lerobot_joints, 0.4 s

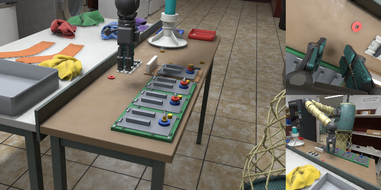R joints 97 46 55 96 -87 -60 73, 757 -288 87, -1 1 -100, -43 -90 0, 43. Torso joints 781. Camera 1073 864 515, -29 -86 -42, -95 30 5
{"j1.pos": 97.1, "j2.pos": 46.0, "j3.pos": 55.4, "j4.pos": 96.3, "j5.pos": -87.4, "j6.pos": -60.3, "j7.pos": 73.5, "grip.pos": 39, "t1.pos": 781.3}

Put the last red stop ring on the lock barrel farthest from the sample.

{"j1.pos": 96.5, "j2.pos": 47.5, "j3.pos": 55.0, "j4.pos": 89.1, "j5.pos": -84.4, "j6.pos": -60.1, "j7.pos": 61.3, "grip.pos": 39, "t1.pos": 773.4}
